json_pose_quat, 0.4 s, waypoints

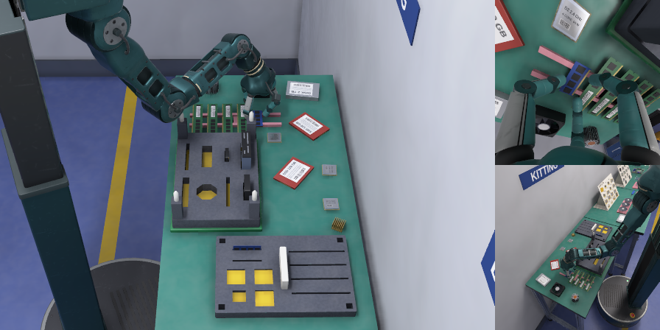R 511 145 35, -5 2 -100, -93 37 6, 43, tips 0 -30 152, 26 15 153, -26 15 152. Base. Camera -128 -1233 1351, 29 64 -71, 92 -40 1
{"arm": {"position": [0.511, 0.145, 0.035], "rotation": [0.017, 0.561, -0.827, -0.024], "gripper": 0.043, "thumb": [0.000, -0.030, 0.152], "index": [0.026, 0.015, 0.153], "middle": [-0.026, 0.015, 0.152]}, "base": [0.000, 0.000, 0.000]}

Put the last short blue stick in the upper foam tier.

{"arm": {"position": [0.511, 0.145, 0.021], "rotation": [0.017, 0.560, -0.828, -0.025], "gripper": 0.044, "thumb": [0.000, -0.029, 0.152], "index": [0.025, 0.014, 0.152]}}
